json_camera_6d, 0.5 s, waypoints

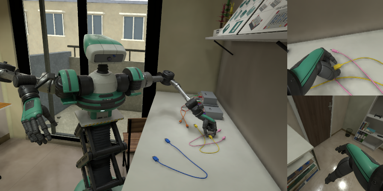R -347 132 718, 41 84 36, 20 31 -93, 96, tips 15 -12 123, 21 106 124, 4 106 125, -13 107 122, -28 104 102. L 408 244 1173, 0 99 -16, -99 -2 -12, 11, tips 16 -28 124, 15 -65 126, 7 -43 70, -10 -40 62, -22 -40 56. Base. Camera 568, 5 -96 -29
{"right": {"position": [-0.347, 0.132, 0.718], "rotation": [0.890, -0.455, 0.045, 0.203, 0.306, -0.930], "gripper": 0.096, "thumb": [0.015, -0.012, 0.123], "index": [0.021, 0.106, 0.124], "middle": [0.004, 0.106, 0.125], "ring": [-0.013, 0.107, 0.122], "little": [-0.028, 0.104, 0.102]}, "left": {"position": [0.408, 0.244, 1.173], "rotation": [0.122, -0.157, -0.980, -0.993, -0.015, -0.121], "gripper": 0.011, "thumb": [0.016, -0.028, 0.124], "index": [0.015, -0.065, 0.126], "middle": [0.007, -0.043, 0.070], "ring": [-0.010, -0.040, 0.062], "little": [-0.022, -0.040, 0.056]}, "base": [0.000, 0.000, 0.000]}

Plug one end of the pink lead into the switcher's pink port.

{"right": {"position": [-0.347, 0.132, 0.718], "rotation": [0.890, -0.455, 0.045, 0.203, 0.306, -0.930], "gripper": 0.096, "thumb": [0.015, -0.012, 0.123], "index": [0.021, 0.106, 0.124], "middle": [0.004, 0.106, 0.125], "ring": [-0.013, 0.107, 0.122], "little": [-0.028, 0.104, 0.102]}, "left": {"position": [0.409, 0.235, 1.170], "rotation": [0.122, -0.156, -0.980, -0.993, -0.015, -0.121], "gripper": 0.013, "thumb": [0.015, -0.027, 0.124], "index": [0.015, -0.066, 0.126], "middle": [0.007, -0.044, 0.075], "ring": [-0.010, -0.040, 0.066], "little": [-0.021, -0.039, 0.059]}, "base": [0.000, 0.000, 0.000]}
